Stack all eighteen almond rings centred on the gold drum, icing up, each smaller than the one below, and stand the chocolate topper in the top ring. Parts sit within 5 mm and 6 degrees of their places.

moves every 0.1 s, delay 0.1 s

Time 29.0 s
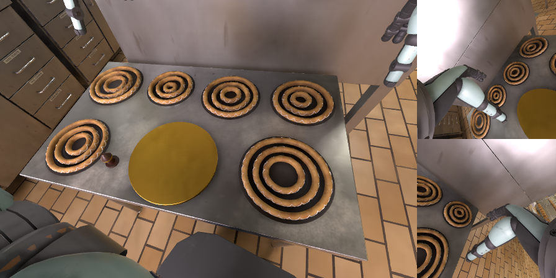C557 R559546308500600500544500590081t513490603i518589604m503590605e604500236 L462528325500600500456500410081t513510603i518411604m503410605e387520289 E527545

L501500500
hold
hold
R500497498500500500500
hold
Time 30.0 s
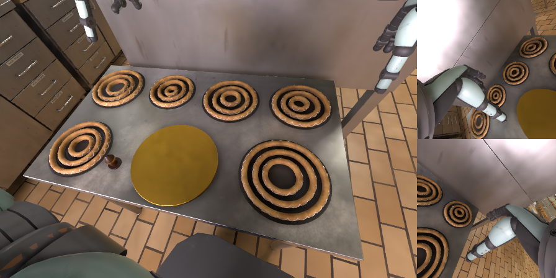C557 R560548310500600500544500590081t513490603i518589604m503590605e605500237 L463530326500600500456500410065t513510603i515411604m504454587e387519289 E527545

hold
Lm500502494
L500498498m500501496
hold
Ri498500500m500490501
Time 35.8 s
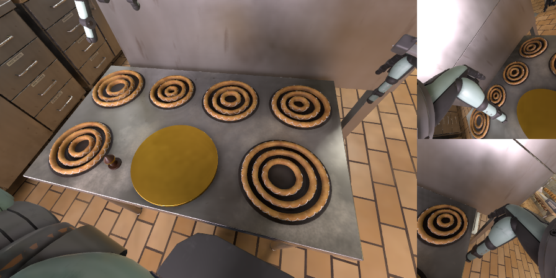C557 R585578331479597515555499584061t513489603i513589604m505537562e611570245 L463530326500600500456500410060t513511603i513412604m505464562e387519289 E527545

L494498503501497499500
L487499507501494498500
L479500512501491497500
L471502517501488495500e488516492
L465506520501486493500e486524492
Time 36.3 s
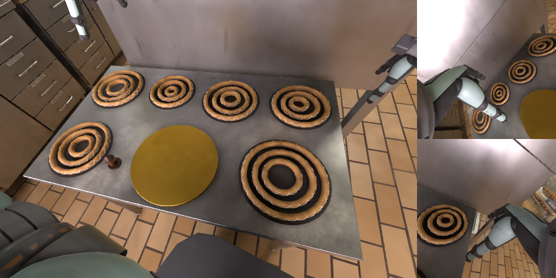C557 R585578330479597515555499584061t513489603i513589604m505537562e611570245 L455530331504600501466502406060t513511603i513412604m505464562e384521287 E527545

L462511523500485492500e486530494
L461519525499484490500e487536495
L464528526497485489500e489543497
L472539526495487488500e496550505
L486548527493489488500e504556511
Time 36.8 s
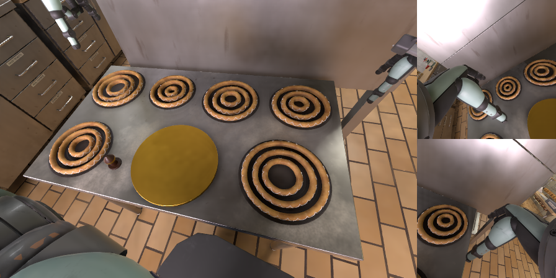C557 R585578331479597515555499584061t513489603i513589604m505537562e612570245 L436542345523597501495502400060t513511603i513412604m505464562e377540283 E527545

L505555528491493488500e515557521
L527559526490498489500e526557528
L550557523491503490500e537554533
L569547519493506493500e547545538
L582535516496508496500e556533541
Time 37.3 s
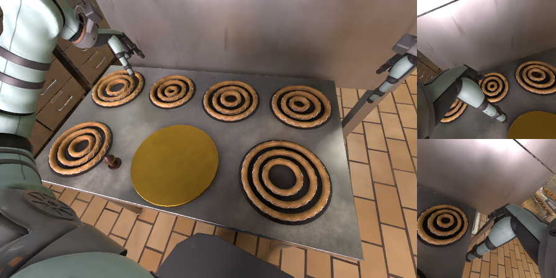C557 R585578330479597515555499584061t513489603i513589604m505537562e612570245 L450573360543589485498484401060t513511603i513412604m505464562e387571295 E527545

L588522513499509499500e560520541
L589511507503509502500e561509538
L587503500506509503500
L581496494508509504500
L573492489509509505500e553489522
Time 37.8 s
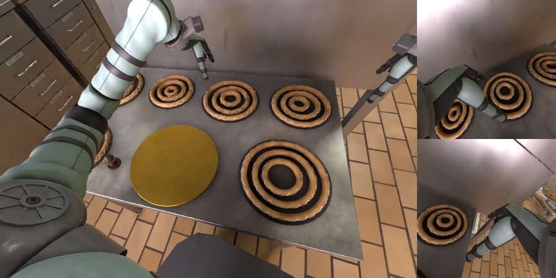C557 R585578330479597515555499584061t513489603i513589604m505537562e611570244 L497583364537591480481486403060t513511603i513412604m505464562e419579316 E527545

L563490487510508505500e546486517
L551489487509507504500e539487512
L538491489508506504500e531489508
L526492492507504503500e522492504
L514494494e512495502
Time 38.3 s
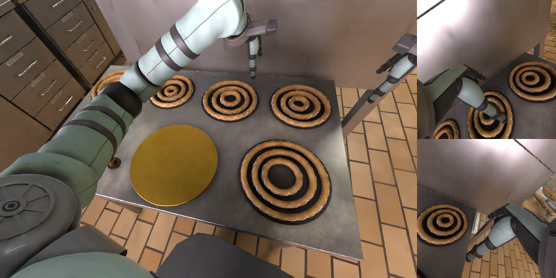C557 R585578330479597515555499584061t513489603i513589604m505537562e611570244 L526579359525596490469499405060t513511603i513412604m505464562e442572325 E527545

hold
hold
hold
hold
L500498499501500500500
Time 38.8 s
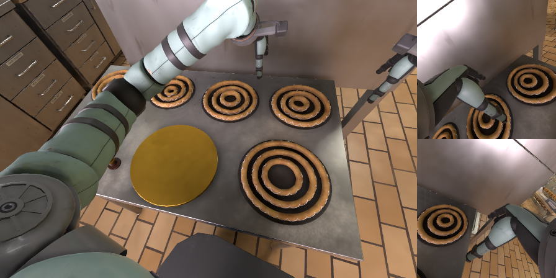C557 R585578330479597515555499584061t513489603i513589604m505537562e611570244 L529578358525597492468500405060t513511603i513412604m505464562e445570325 E527545

hold
E493497
E470486
E440472
E416461
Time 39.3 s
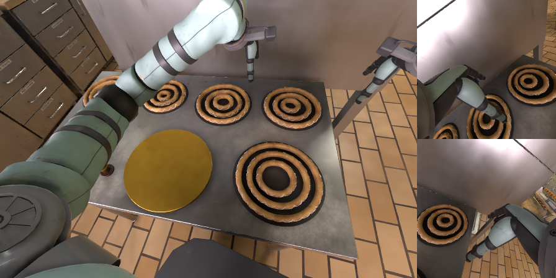C556 R578578335478597513549499587061t513489603i513589604m505537562e610571252 L520578359525597494475501403060t513511603i513412604m505464562e439571321 E523543

E410459
E426466
hold
hold
hold
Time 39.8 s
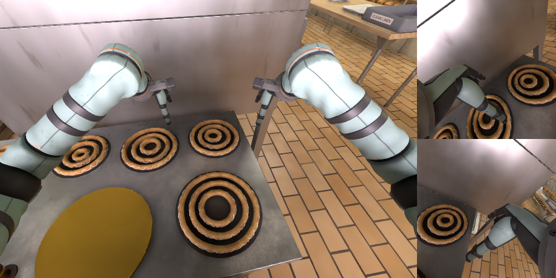C547 R534581354475597504513499599061t513489603i513589604m505537562e594574288 L471581354525597504512501401060t513511603i513412604m505464562e409574289 E501533

hold
hold
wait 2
B498500500
B490498501
B479496503
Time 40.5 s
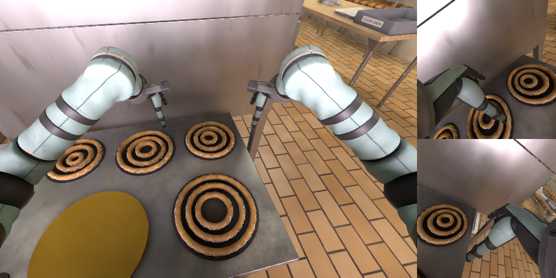C547 R532581354475597504512499599061t513489603i513589604m505537562e593574288 L469581354525597504513501401060t513511603i513412604m505464562e409574287 E500533

B467494504
B456492505
B448490506
B443489507
B440489507
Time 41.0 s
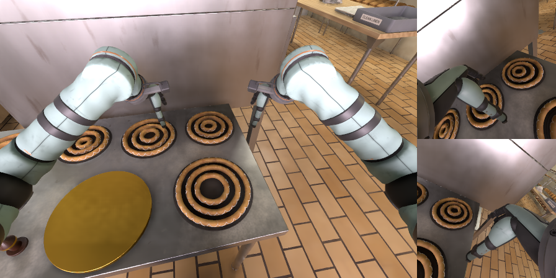C547 R532581353475597504512499599061t513489603i513589604m505537562e594573288 L469581353525597504513501401060t513511603i513412604m505464562e408574287 E500533

B440489507
B443490506
B449491506
B457492505
B467494504
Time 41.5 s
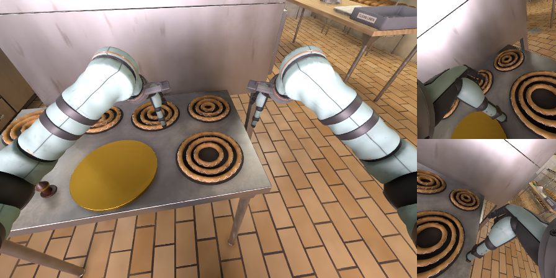C546 R532581354475597504512499599061t513489603i513589604m505537562e593574290 L469581355525597505513501401060t513511603i513412604m505464562e409574289 E500533

B478496502
hold
hold
hold
hold
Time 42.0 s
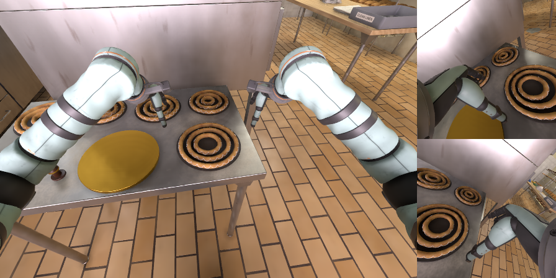C546 R532581355475597504512499599061t513489603i513589604m505537562e593574290 L469581355525597504513501401060t513511603i513412604m505464562e409574289 E500533

hold
hold
hold
hold
hold
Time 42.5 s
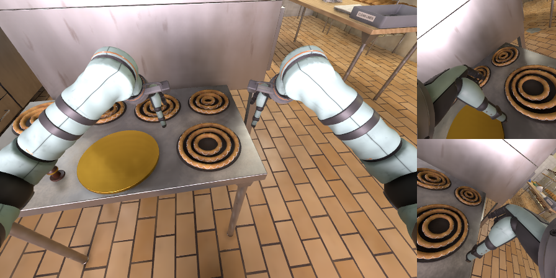C546 R532581354475597504512499599061t513489603i513589604m505537562e593574289 L469581354525597505513501401060t513511603i513412604m505464562e409574288 E500533

hold
R499507501t500502501i500498501 L501507501t500498501i500502501
R498518504t500505501i500496501 L502518504t500495501i500504501
R497530508i500496501 L503529508
R497539512t500502501i500497501 L503539511t500496501i500503501
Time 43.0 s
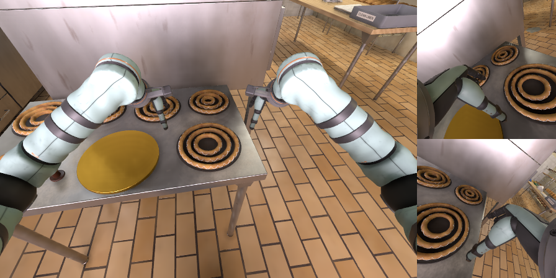C546 R532585355475597504512499599058t513491604i513587605m505537562e593576288 L470586355525597504513501401058t513509604i513415605m505464562e409576288 E500533

R496544513t500504501i500494501 L503544512t500493502i500506502m500500498
R496545511t500500501i500499500 L504544511t500499500i499500500m500499500
R498544508t500501500i500498500 L503543507t500499500i500503500
R499541504t500499500i500503500 L501541504t500496501i500506501m500500498
R499531501t500500499 L501531501t499500500i500499500m500500501
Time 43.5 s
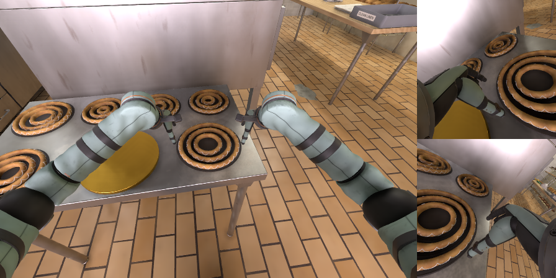C546 R530610362475597503512500599052t513495605i513582606m505537562e588587284 L471610361525597504513501401050t513503605i512419606m505463562e413587284 E500533

R499520500 L500520500t500502499i500495499m500500501
R500509499 L500509499
Lt500503499
R500498499 L500499499
hold
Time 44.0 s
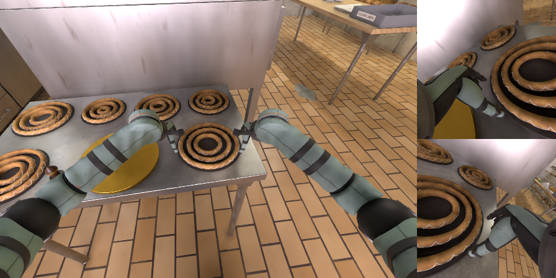C546 R530621363475597504512499599053t513495604i513584605m505537562e587592282 L472621362525597504513501401051t513504605i513418606m505463563e415592281 E500533

L500498499
hold
L500497498
R499498499 L500496498
L500496498
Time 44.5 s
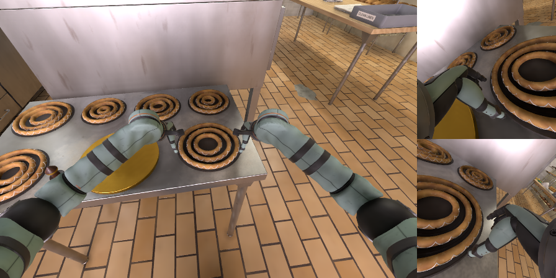C546 R530621363475597504512499599053t513495604i513584605m505537562e587592282 L472620362525597504513501401052t513505604i513418606m505463563e415592281 E500533

hold
hold
R500499499 L500500499
R501505499 L500507500
R501512498500500501500 L501513500500501500500
R500512499 L501513500
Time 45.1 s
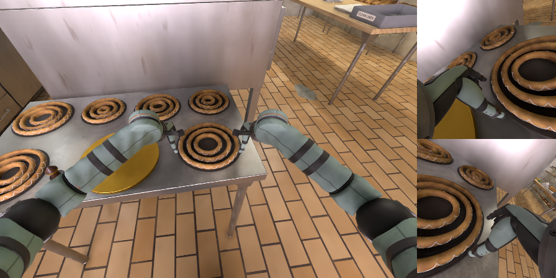C546 R530622363475597504512499599053t513495604i513584605m505537562e587592282 L472622362525597504513501401052t513505604i513418606m505463563e415592281 E500533

R499509499 L501510499
R497504499 L504505499
R494501499 L506500499i500497499
R493500500t500500501 L507500500
R494499500 L507500500i500497498
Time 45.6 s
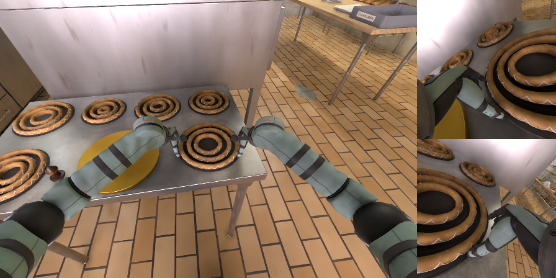C546 R528626363474596504512499599053t512495604i513584605m505537562e586594281 L473626363525597504512501401052t512505604i512418606m505463563e417594281 E500533

R495499500i500499500 L505499500i501496498
R497496499i501499500 L504497499t504498501
R498491499t503506501i502495501 L503491499i503496498
R498485499t503509502i502492502m501500497 L502484499500500499500t504498501i503496498
R498477498t503509501 L502477499t502496501i502501501
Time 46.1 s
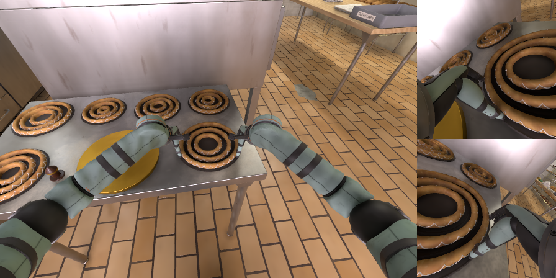C546 R527625363474597504512500599052t510495605i511584605m505537562e585593282 L475625363525597504513501401053t511505604i511416605m505463563e418593281 E500533

R498472498t503506501i502493502 L502472498t502492501i502506502m500500498
R498471498t503503500i502495501m500500497 L502472498t502491501i501508502m500500497
R498473498i502496501 L502473499
R499479499t503500500i502498501m500500497 L502478499m500500497
R499485499m500500499 L502484498t503496501
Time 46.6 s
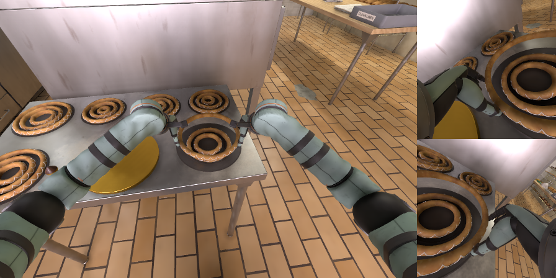C546 R527612363474597504512499599048t510499605i511582605m506537557e585589285 L475612363526597504513501401047t510500605i511418606m505463560e417589284 E500533

R498490499t502499500i501499500m500500501 L502490499t503498501i502504501m500500497
Rm500499502 L502495499t503500500i502502500
Ri502498500
Rt503502501m500500501
Ri502498500 Lt503500500i502500500m500500501 B500501500
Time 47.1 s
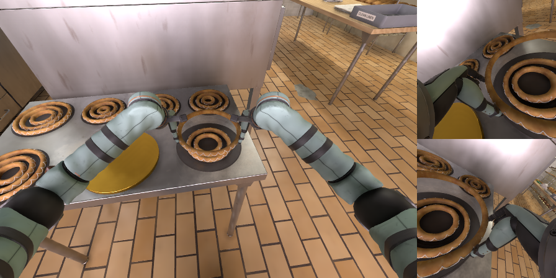C546 R527609363474597504512499599049t510497604i511581606m506536558e585588286 L475609363526597504513500401048t510501605i511419605m505463557e417587285 E500533

Rt503503501m500500499 Lt503501500 B498507504
Rt503506501i502496501m500500498 Li502499500m500500502 B496519510
Rt503507501i502495501m500500497 Lm500500502 B493533516
Rt503507501 Lm500500502 B490544521
Rm500500498 Lt504501500m500500502 B488552525
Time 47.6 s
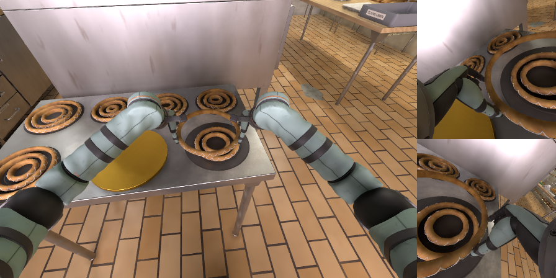C547 R526609363473596504512499599046t510498605i511578607m506537556e582587285 L473609363525597504513500401049t509501604i511417605m505463558e414587284 E500533

Rm500500498 B487556527
Rt503504501i502499500m500501498 Lt504501500i501499500 B487557528
R501498498t503503501m500501499 Lm500500501 B488554527
Ri502500500 B489547523
Rt503504501i501499500m500500501 Li502500501 B492538519
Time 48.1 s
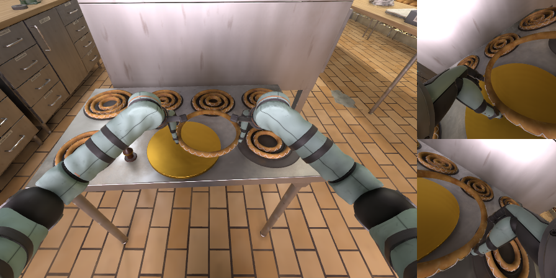C546 R527609363474597504512499599045t510499605i511577607m506537554e586588286 L475609363526597504513500401051t508503604i511416605m505463560e418587285 E500533

Rt503505501i501498500 B495526513
Rm500500499 B497512506
hold
Ri502498500
hold
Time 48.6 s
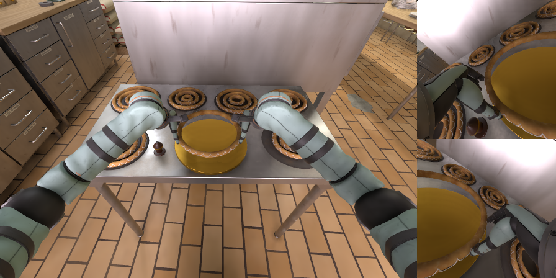C546 R528609363474597504512499599045t510499605i511576607m506538553e587588285 L476609363526597504512501401051t508503604i512415605m505463561e419587285 E500533

hold
hold
hold
hold
R499505500 L503504500
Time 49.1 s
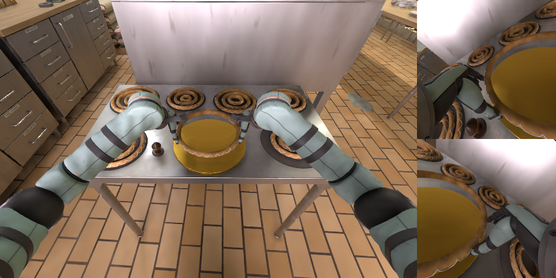C546 R527609363474597504512499599045t510499605i511576607m506538553e586588286 L475609363526597504513501401051t508503604i512415605m505463561e417587285 E500533

R499512501 L503512501
R500518501 L503517501
R500520502 L504520502
R500517501 L504518501
R499513500501499500500 L503513499
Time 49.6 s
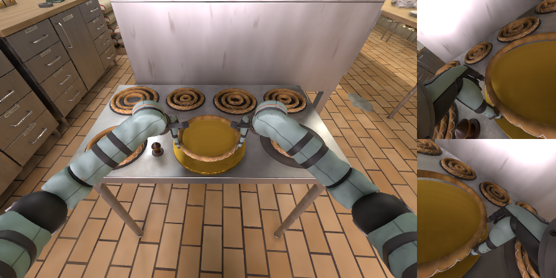C546 R528617364474597504512500599045t510499605i512576607m506538553e585590284 L475617364526597504513500401051t508503604i512415605m505463561e418590284 E500533

R498509499 L502508499
R498506498 L502505499
R498505498 L502504498
R498504499 L502503498
L502501499
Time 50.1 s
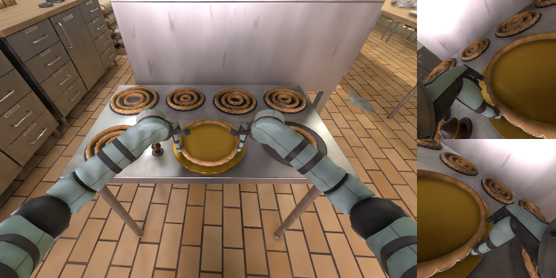C546 R528623365474597504512499599044t510500605i512576607m506538553e584593283 L475623364526597504513501401051t508503604i512415605m505463561e419592283 E500533

hold
hold
R504498499 L496498499t505500501m500500501
R510496498t503501500i501502499m500500502 L490496499t505502501i501499500
R510493498t501494499i500510498m500499506 L491493498t503505500i500497499
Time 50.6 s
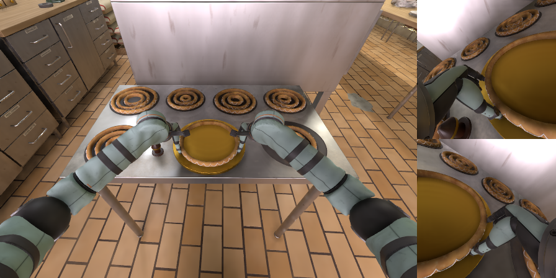C546 R529623365474597504512499599043t511501606i512574607m506538553e585593282 L475624364526597504512501401051t509503604i512416605m505463561e419593282 E500533

R505490499t500488497i500516496 L495489498t501506499i500495499m500500501
R502481499t500489498m500500505 L498480499t500505499
R501471499m500500505 L499471500
R500467499 L500468499
R500469498 L500469499
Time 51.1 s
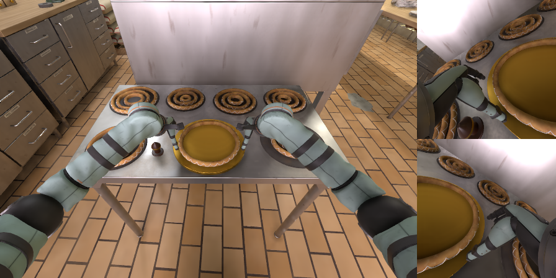C546 R532615365474597504512499599058t512490603i513586605m506537560e587590283 L472615364526596504513501401060t512510603i513412604m505463562e416590283 E500533

R500480499 L500480499
R500492499
L500498499
hold
hold
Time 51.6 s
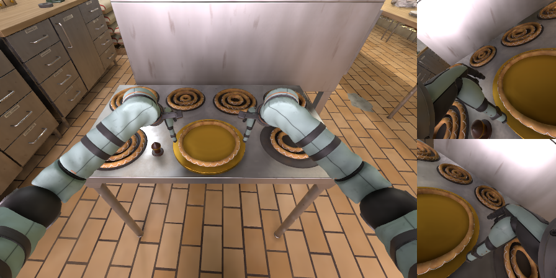C546 R531607364474597504512499599059t512489603i513586605m506537562e588587285 L472607364526597504513500401061t512511603i513411604m505463562e416587285 E500533

hold
L500499498
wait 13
B502502501
B508507504
R499499500 B516514507
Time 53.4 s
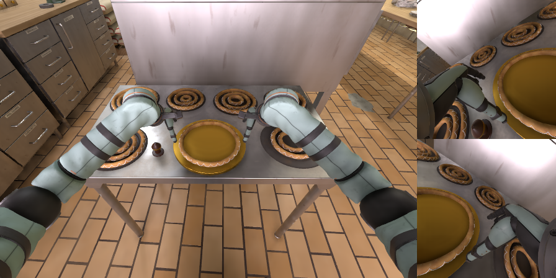C546 R531607365474596504512499599059t512489603i513586605m506537562e587587285 L472607365526597504513501401061t512511603i513411604m505463562e416587286 E500533

B524522510
L496502502 B532529513
B538535516
B542539519
B545541520
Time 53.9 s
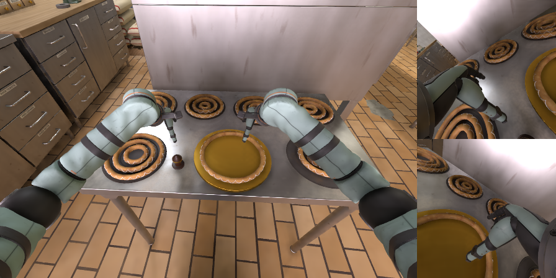C546 R531607365474596504511499599059t512489603i513586605m506537562e590587282 L472608365526597504513500401061t512511603i513411604m505463562e418587284 E500533

B547542520
B547543521
B546542520
B543539519
B538535517
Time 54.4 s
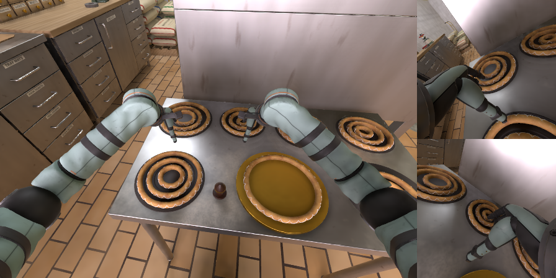C547 R532607364474597504512499599059t512489603i513586605m506537562e591587282 L472608364526596504513500401061t512511603i513411604m505463562e419587283 E500533

B532529514
B525523511
B518516508
B510508504
L502497498
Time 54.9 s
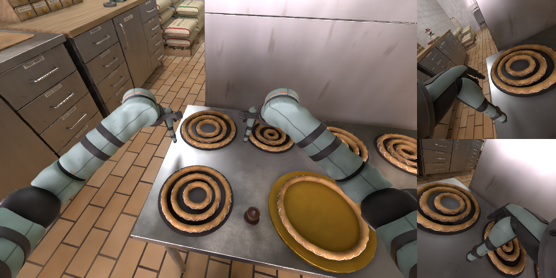C547 R532607364475597504512499599059t512489603i513586605m506537562e590587283 L472608364526596504513500401061t512511603i513411604m505463562e417587284 E500533

hold
hold
hold
hold
hold
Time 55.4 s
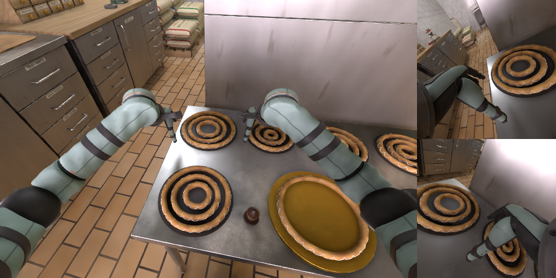C546 R531607365474597504511499599059t512489603i513586605m506537562e588587285 L472607364526597504513501401061t512511603i513411604m505463562e416587285 E500533

hold
hold
hold
hold
hold
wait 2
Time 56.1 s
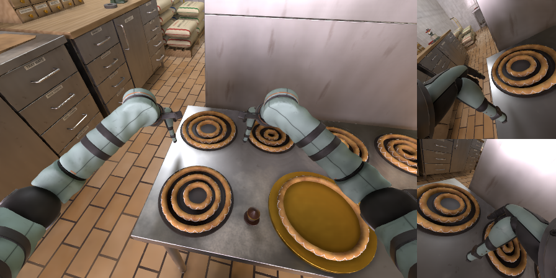C546 R532607364474597504512499599059t512489603i513586605m506537562e588587285 L472608364526597504513500401061t512511603i513411604m505463562e416587285 E500533

hold
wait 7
R499499508t500505502i500498501 L501499508t500494502i500506502
R497500518t500509503i500494502m500500499 L502500518i500505501
R496503529t500505501i500498500m499500500 L502503529i500504501
R495507536i500496501 L502507536t500498500
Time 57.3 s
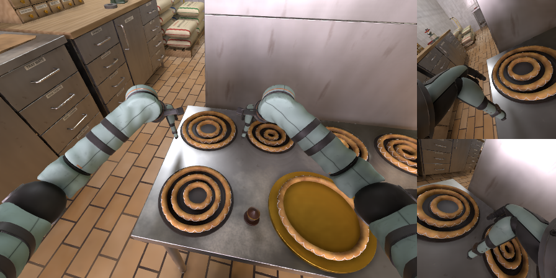C546 R531608371474597504511499599052t513495605i513583606m506537562e585585287 L472608370526596503513500401054t513506605i513416605m505463562e418585287 E500533

R495516532t500504501i500493501m500500498 L502516532
R496524523t500499500i500502500m501500500 L502524523
R498523512m500500501 L501523512
R500516503t500498499m500500501 L501517503
R500508499 L500508498
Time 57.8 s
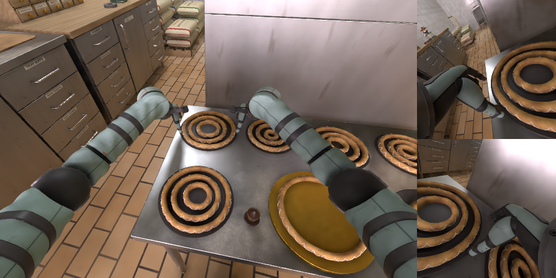C547 R529619384474597503511499599051t513496605i513583606m505536562e572581292 L473619384526596503512500401053t513505604i513416605m505463562e430581292 E500533

L500501498
hold
hold
R500506498 L499504498
R499512498500501500500 L498510498
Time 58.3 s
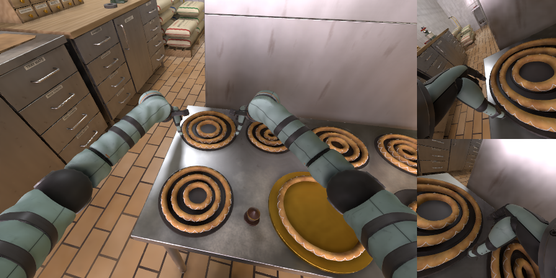C546 R529621384474597504511499599052t513495604i513583606m505537562e572582292 L473621384526597504513501401053t513505604i513416605m505463562e431582292 E500533

R498512498 L499510498
R499509498 L500508498
R497504498 L503505499
R494500499 L506501499
R493499499i500503499 L508499499
